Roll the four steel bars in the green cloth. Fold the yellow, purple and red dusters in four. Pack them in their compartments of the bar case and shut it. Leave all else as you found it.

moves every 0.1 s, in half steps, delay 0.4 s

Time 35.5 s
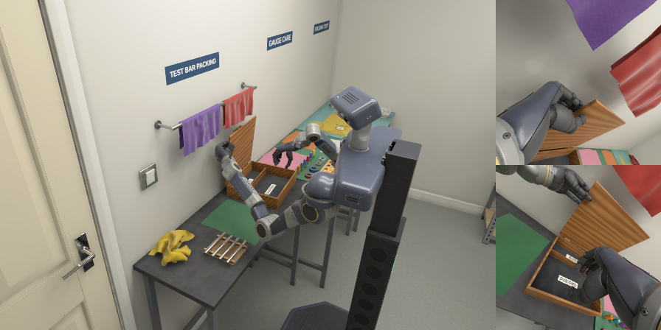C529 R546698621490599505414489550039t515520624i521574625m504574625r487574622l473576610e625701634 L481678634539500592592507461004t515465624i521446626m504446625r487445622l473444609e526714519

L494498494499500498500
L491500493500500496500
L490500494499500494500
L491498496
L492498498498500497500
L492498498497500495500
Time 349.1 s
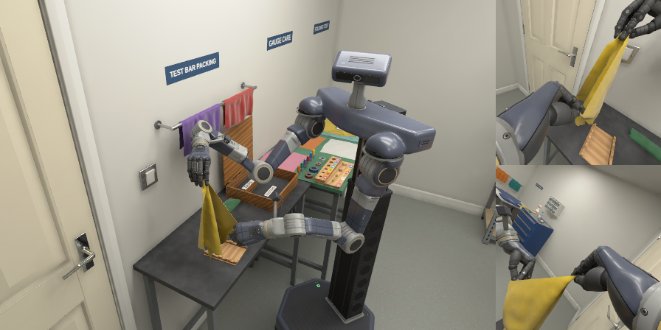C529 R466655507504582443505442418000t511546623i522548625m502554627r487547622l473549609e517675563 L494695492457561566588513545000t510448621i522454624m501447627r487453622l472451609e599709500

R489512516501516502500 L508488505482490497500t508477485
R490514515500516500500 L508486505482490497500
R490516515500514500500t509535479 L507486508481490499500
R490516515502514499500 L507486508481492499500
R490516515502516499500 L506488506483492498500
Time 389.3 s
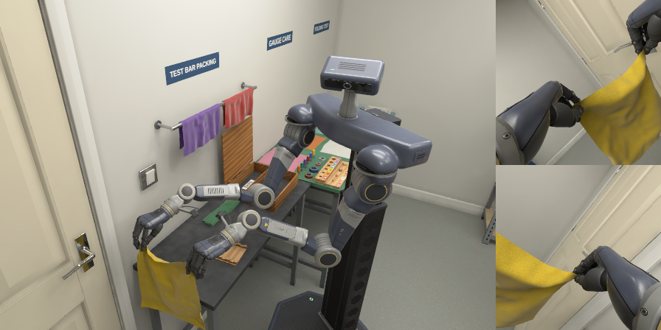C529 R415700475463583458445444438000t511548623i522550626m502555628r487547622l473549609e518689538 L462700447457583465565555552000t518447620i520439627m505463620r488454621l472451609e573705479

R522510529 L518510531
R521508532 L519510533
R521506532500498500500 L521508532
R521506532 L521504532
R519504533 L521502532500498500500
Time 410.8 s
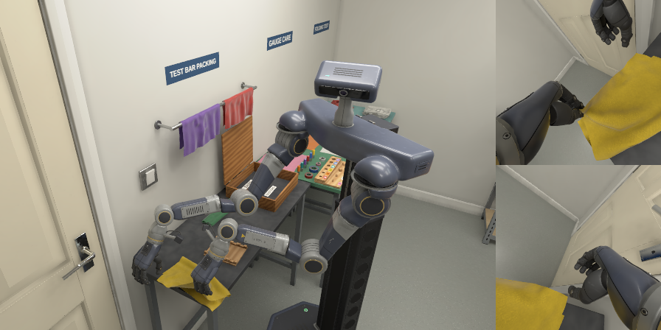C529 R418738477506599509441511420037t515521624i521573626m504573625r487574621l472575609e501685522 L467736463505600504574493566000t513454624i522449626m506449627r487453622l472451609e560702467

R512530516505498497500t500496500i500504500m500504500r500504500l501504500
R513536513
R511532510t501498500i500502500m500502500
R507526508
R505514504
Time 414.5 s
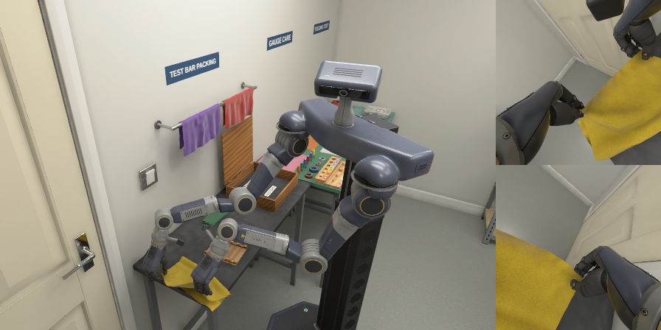C529 R423748489516596522445527421006t515536624i521556626m504558626r487554622l472556609e500686525 L467736463505600504574493566000t513454624i522449626m506449627r487453622l472451609e560702467

Ri500498499
Rt502519493i499491496m500496498
Rt504535484i498483492m501492494
Rt506544476i497478489m501488493
hold
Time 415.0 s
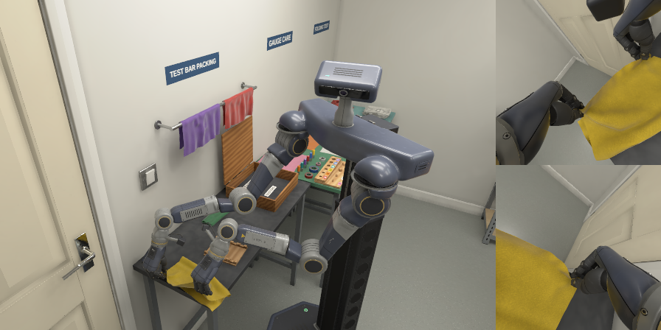C529 R423748489516596522445527421000t514538626i521549625m504549626r487547622l472549609e500686525 L467736463505600504574493566000t513454624i522449626m506449627r487453622l472451609e560702467

Ri497478488
Rm499488493
hold
hold
hold
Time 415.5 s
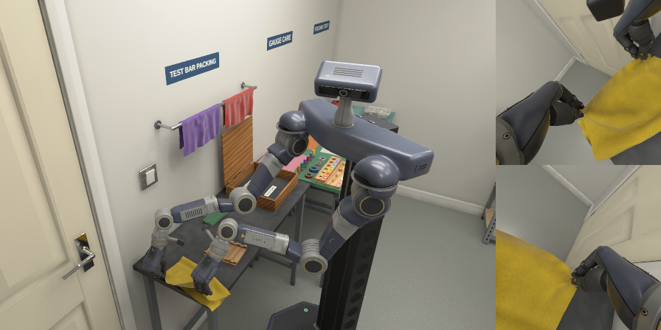C529 R423748489516596523445527421000t515541625i521548625m507549626r487547622l472548609e500686525 L467736463505600504574493566000t513454624i522449626m506449627r487453622l472451609e560702467

Rt506539477
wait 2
R505492504498502501500 L508496505499500503500
R509486511495502503500 L513494511498500504500
R512478516491504508500 L517492518494502506500
R515472521489504509500 L520488523493502509500
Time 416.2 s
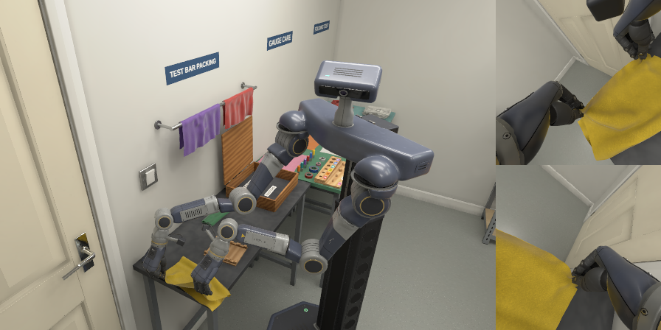C529 R423748489516596523445527421000t514543625i522550625m503548625r487547622l472548609e500686525 L467736463505600504574493566000t513454624i522449626m506449627r487453622l472451609e560702467

R519470524487504510500 L525486527493502509500
R520470526487504510500 L527486526492502510500
R518470527485504511500 L526486529492502510500
R519468528485504511500 L525486527492502510500
R520470530487504510500 L523484528493502509500
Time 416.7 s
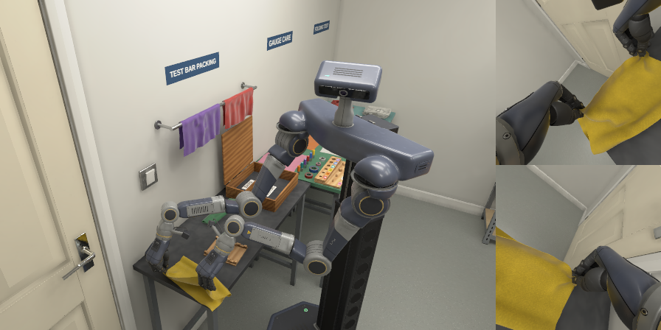C529 R425743493511598515441519421000t514543625i522550625m503548625r487547622l472548609e506692527 L470734467500600500575499566000t513454624i522449626m506449627r487453622l472451609e564704467

R520472530486504508500 L523484528493500509500
R519472528488502507500 L523482528495500508500
R519470528489502509500 L525482527494500506500
R522470529491502508500 L525482527494500506500
R522472529491500508500m502490494 L523480528495500508500
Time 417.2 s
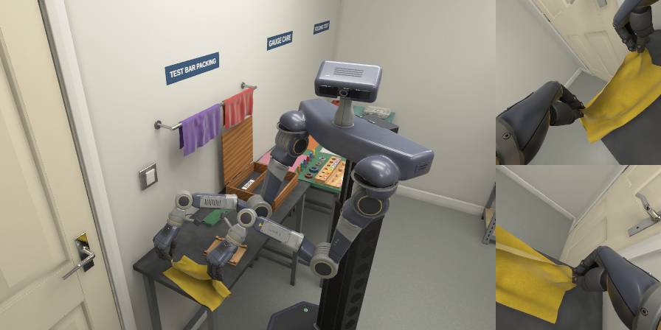C529 R430735500501600502437502422000t514543625i522550625m503548625r487547622l472548609e516700532 L476730474492599493576511564000t513454624i522449626m506449627r487453622l472451609e571706467

R520472530491500508500 L522480526495500508500
R522474529491500508500 L523482528496500505500
R523476531491500508500 L523484528496500505500
R523478531491500508500 L523484528494500506500
R521480532490500506500 L522488529496500505500
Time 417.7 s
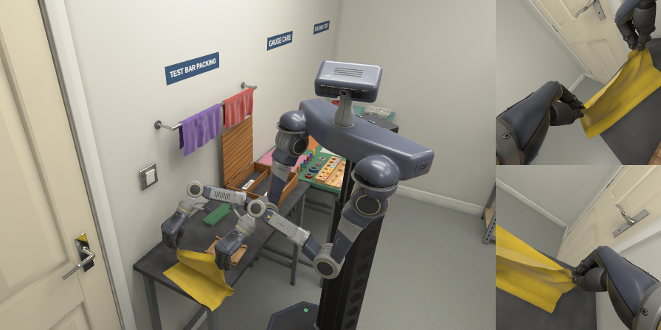C529 R434728507493599492437489423000t515543625i522550625m506548625r487547622l472548609e523705537 L482725482485598488575519563000t513454624i522449626m506449627r487453622l472451609e574707468

R522484533490498506500 L522490529496500505500
R524488532491500505500 L523490531498500504500
R524488532496500505500 L524492530498500504500
R522488533498500504500 L524492530
R523490535497500502500 L523492531497500502500
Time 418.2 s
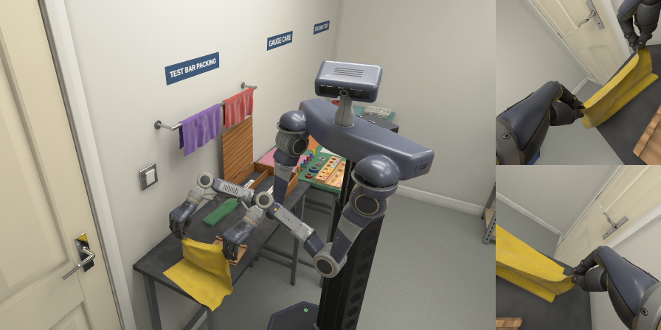C529 R439722516486597483438477425000t516544625i523550626m508549626r487547622l472548609e530707542 L488721489480597484574526562000t513454624i522449626m506449627r487453622l472451609e575707469

R522492533497500502500 L520494530
R520494530497500502500 L520496526499500503500
R517494525497500502500 L517496520
R515496517 L513498513
R510498508 L507498508498500501500
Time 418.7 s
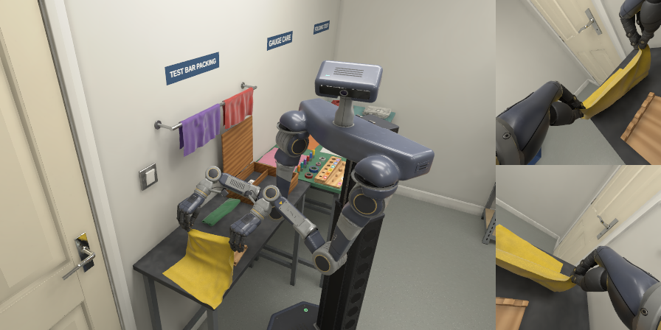C529 R445719525482596478439472426000t516544625i523550626m508549626r487547622l472548609e535709545 L493719498478596481573529561000t513454624i522449626m506449627r487453622l472451609e575707471

hold
hold
R502498499498500501500
R502498499
L503498498
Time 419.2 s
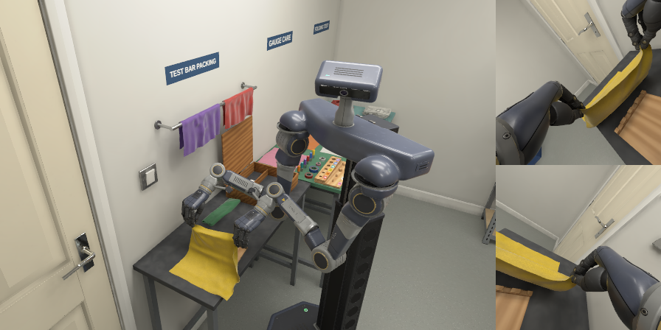C529 R448718530481595477439470426000t516544625i523550626m508549626r487547622l472548609e538709547 L496718502476595480573531561000t513454624i522449626m506449627r487453622l472451609e575707472

hold
L502500496
hold
hold
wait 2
R502500499 L503498501501500502500
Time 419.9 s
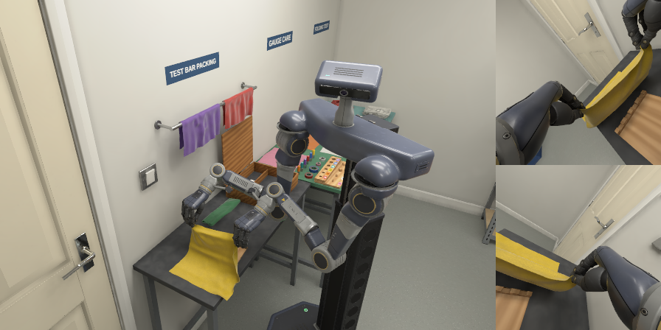C529 R448718530481595476440469427000t516544625i523550626m508549626r487547622l472548609e538709547 L496718502477595480573531561000t513454624i522449626m506449627r487453622l472451609e575707472

R502500499501498502500
R499502494 L500500496
R496502489502500499500 L496502489502500499500
R493502481 L493504481503498498500
R490504476502500499500 L491506477503498498500
R488508475503500498500 L489508477
R487508473503500498500 L487508473503498498500
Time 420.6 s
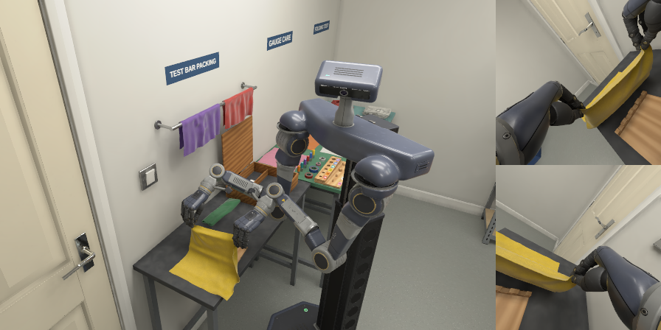C529 R447719529481595477440470426000t516544625i523550626m508549626r487547622l472548609e537709546 L495719501477595481573530561000t513454624i522449626m506449627r487453622l472451609e575707472

R487510473503500498500 L487510473502498496500
R487512473503500498500 L487512473502500496500
R488512472503500498500 L487514473503500498500
R489512474503500498500 L488514472503500498500
R488514475503500498500e489496485 L489514474502500496500
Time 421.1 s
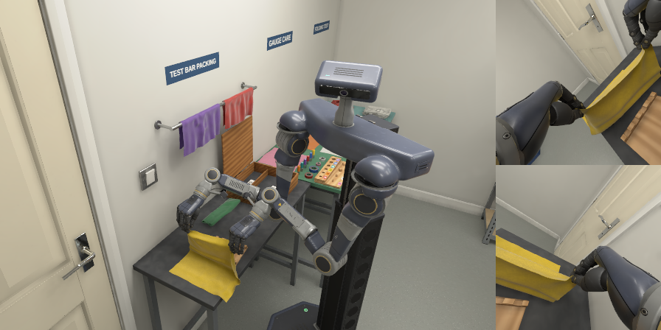C529 R443721523483596479440473425000t516544625i523550626m508549626r487547622l472548609e535709545 L492721495479596483573527563000t513454624i522449626m506449627r487453622l472451609e575707470

R488516475503500498500 L488514475503500498500
R488516475503500498500 L488516475503500498500
R489516477 L488518475
R489516477502502499500 L489518477502500499500
R490518476 L489520477502500499500
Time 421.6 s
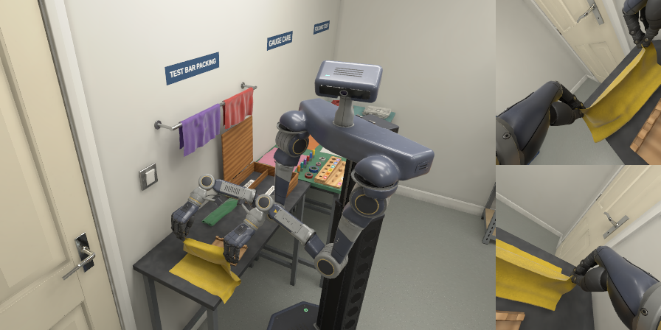C529 R439725516486597482439477424000t516544625i523550626m508549626r487547622l472548609e532708543 L488725488483597485574523564000t513454624i522449626m506449627r487453622l472451609e576708468

R490518476502500499500 L490520478502500499500
R490520478 L490520478502500499500
R491522480503500501500 L490522478502500499500
R492522482503500501500 L492522482502500499500
R493522483502500499500 L493522483502500499500
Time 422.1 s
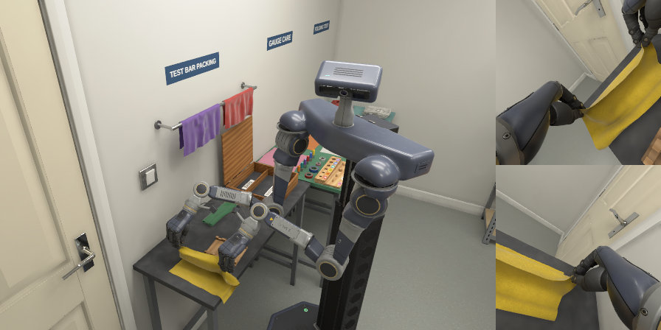C529 R436731509487598484438480424000t516544625i523550626m508549626r487547622l472548609e530707540 L484731482484598487574520564000t513454624i522449626m506449627r487453622l472451609e577708467

R494520485 L494520485
R496516489 L496516489
R498510492 L498512492500500500500
R500504496500500500500
L502500499
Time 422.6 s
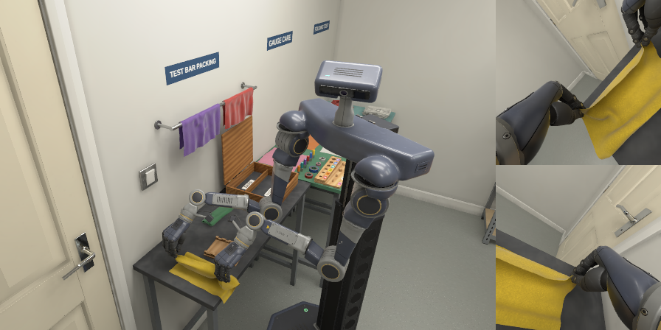C529 R433737504489598486438482423000t516544625i523550626m508549626r487547622l472548609e528706539 L481737477486598489574518564000t513454624i522449626m506449627r487453622l472451609e578708465

hold
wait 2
R505496504502500499500 L505496504502500499500
R507492508 L508492509
R508488509502500499500 L511488515502498499500
R510486513503500498500 L513486518502498496500
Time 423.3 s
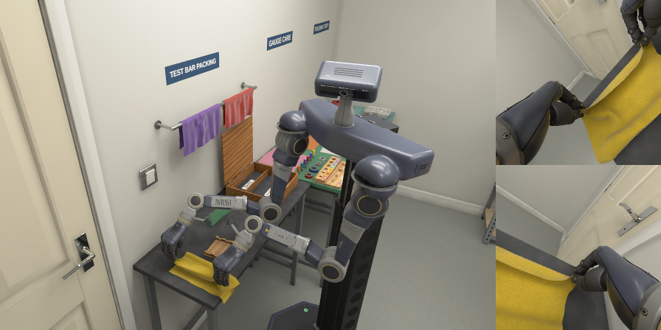C529 R432739503489598486438482423000t516544625i523550626m508549626r487547622l472548609e527706538 L480739475486598489575518564000t513454624i522449626m506449627r487453622l472451609e578708465

R512484516503500498500 L515484521
R512482516502500496500 L516482523502500496500
R511482519502502496500 L518482522502498496500
R510482517503502498500 L516484523502498496500
R512484516503500498500 L515486521502498496500
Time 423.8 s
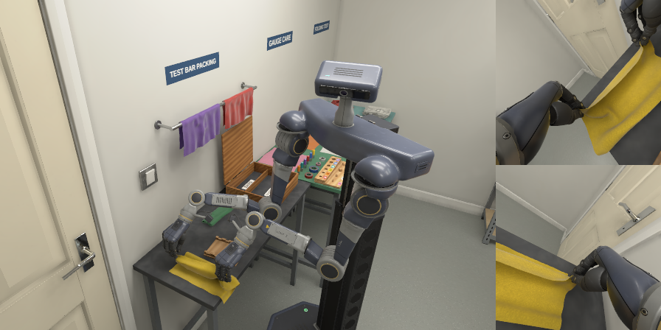C529 R434737506490599489438485423000t516544625i523550626m508549626r487547622l472548609e527706539 L483736480489599490574515565000t513454624i522449626m506448627r487453622l472451609e577708466

R511484515 L513486518
R509488511502500499500 L511488515502500499500
R507490508503500498500 L511490510502500499500
L508494505502500499500
R503496501500500500500
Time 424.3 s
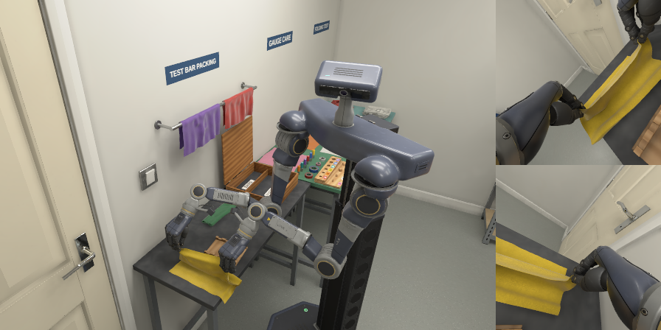C529 R436733511493599491437488423000t516544624i523550626m508549626r487547622l472548609e527706539 L486733485492599492574511567000t513454624i522449626m506448627r487453622l472451609e575708468

hold
hold
hold
hold
hold
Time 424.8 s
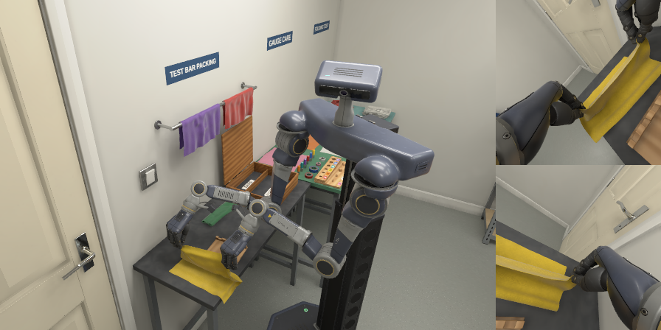C529 R437731512494599492437490423000t516544624i523550626m508549626r487547622l472548609e527706540 L487731487492599493574510566000t513454624i522449626m506448627r487453622l472451609e575707468

R503498501 L505496504
R506496503 L510494508500498500500
R509492507 L513492513
R511492510502500499500 L515490517
R511492510 L516488519500498500500
R510492508 L515490517
R509492507 L514492512
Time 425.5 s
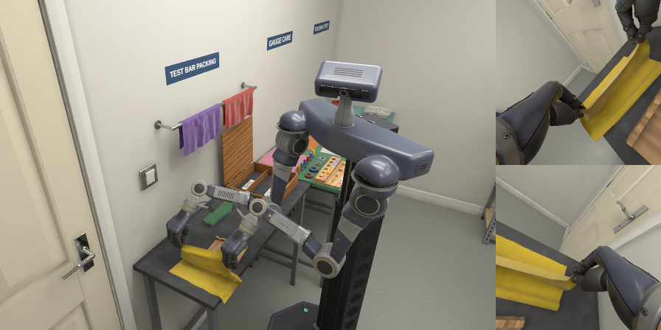C529 R438731513494599492437490423000t516544624i523550626m508549626r487547622l472548609e528707540 L488731488493599493573510567000t513454624i523449626m506448627r487453622l472451609e575707469

R508494505 L511494510
R502500499502500499500 L505500501
R498508492 L500506493
R496512486502500499500 L497512488502498499500
R494516482503500498500 L495514484503498498500
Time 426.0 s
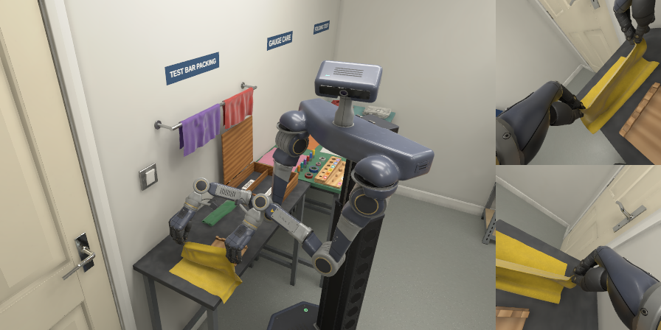C529 R440729515494600493437491423000t516544624i523550626m508549626r487547622l472548609e528707540 L491728492493599493573510568000t513454624i523449626m506448627r487453622l472451609e574707470

R492520482503500498500 L493518483503500498500
R491522480503500498500 L493520483502500496500
R491522480503500498500 L493520481502500496500
R491522480503500498500 L493520481503500498500
R492522479503500498500 L493520481503500498500
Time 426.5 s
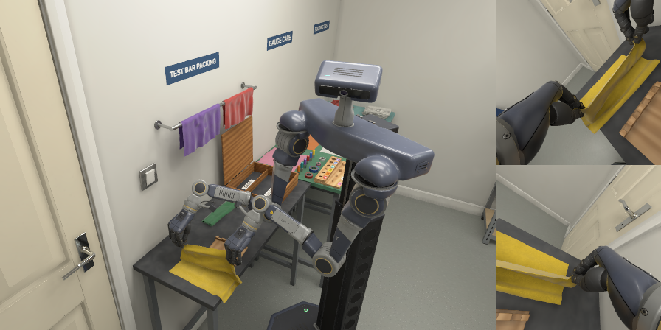C529 R438732512496600495437494422000t516544624i523550626m508550626r487547622l472548609e527706539 L490731491494600495572508568000t513454624i523449626m506448627r487453622l472451609e575707469

R491522477 L493520481
R490524478 L492518482502500499500
R489524481 L492518482
R489524481499500503500 L492518482
R492522482498500504500 L493520481500500500500
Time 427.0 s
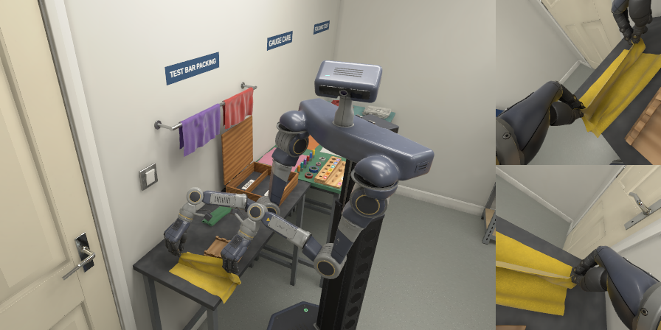C529 R436738508499600498437498422000t516544624i523551626m508549626r487547622l472548609e525705538 L488736486497600497573504568000t513454624i523449626m506448627r487453622l472451609e575708468

R494518485496500505500 L493520481
R496514489494500506500 L492518482
R497512490492502507500 L492518482498500504500
R498510492492502507500 L493518483494500506500
R499510494492500507500 L495518484492500510500
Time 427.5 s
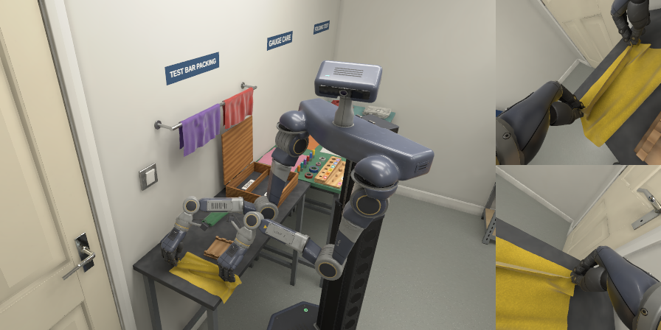C529 R433745502498600497437497422000t516544624i523551626m508549626r487547622l472548609e523704537 L485742481498600498573503568000t513454624i523449626m506448627r487453622l472451609e576708467

R500508496494500506500 L496518486490500511500
R501506497494500506500 L498514489492500510500
L499510494495500508500
hold
R502502499t504537478i495478489l500501500 Lt507463479
